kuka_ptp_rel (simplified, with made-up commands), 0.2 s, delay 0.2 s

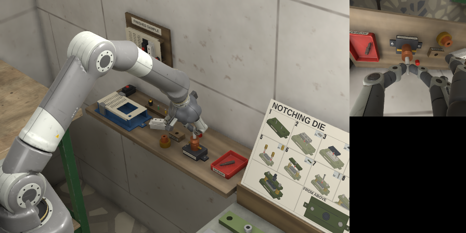R joints -11 43 5 92 -2 26 -102, 736 207 118, 35 19 -92, -29 95 8, 2, tips 0 -14 175, 30 94 176, 0 12 178, -30 95 177. Torso joints 879. Base. Camera -141 -1206 1350, 40 71 -58, 84 -53 -6

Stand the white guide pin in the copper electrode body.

PTP_REL {A1 0.03, A2 0.60, A3 0.09, A4 0.13, A5 0.12, A6 -0.88, A7 0.25}
GRIP(0.0)
SET_middle({middle_x 0.0, middle_y 1.9, middle_z 1.0})
